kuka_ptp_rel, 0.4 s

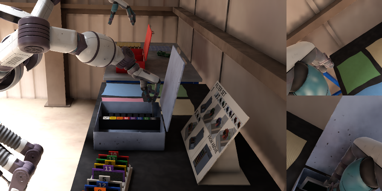R joints -14 136 43 104 -109 48 -103, 854 -248 983, 11 2 -99, 98 -14 11, 0, tips 22 48 153, 25 69 155, 9 55 79. L joints 21 131 40 103 111 -68 39, 686 307 1282, 0 0 -100, -100 0 0, 119, tips 21 13 152, 30 -130 154, 6 -130 154. Torso joints 304. Base. Camera 745 -1747 1535, 4 94 -34, 100 -3 3

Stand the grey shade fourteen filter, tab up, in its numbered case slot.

R: PTP_REL {A1 -1.18, A2 0.14, A3 -0.61, A4 0.33, A5 -2.14, A6 -0.82, A7 1.95}
